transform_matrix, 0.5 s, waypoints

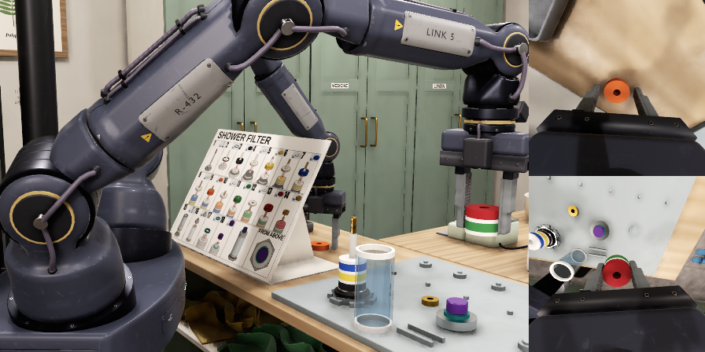R 607 -115 189, 0 0 -100, 76 -64 -1, 44. L 434 433 15, 0 0 -100, 94 -33 0, 62. Base. Camera 324 -890 365, -1 99 -15, 100 1 0
right matrix: 0.644 0.765 -0.004 0.607 0.765 -0.644 0.005 -0.115 0.001 -0.006 -1.000 0.189; gripper: 0.044
left matrix: 0.328 0.945 -0.001 0.434 0.945 -0.328 0.002 0.433 0.002 -0.001 -1.000 0.015; gripper: 0.062
base: 0.000 0.000 0.000

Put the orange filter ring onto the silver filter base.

right matrix: 0.644 0.765 -0.004 0.608 0.765 -0.644 0.005 -0.115 0.001 -0.006 -1.000 0.189; gripper: 0.034
left matrix: 0.328 0.945 -0.002 0.434 0.945 -0.328 0.001 0.432 0.000 -0.003 -1.000 0.015; gripper: 0.035
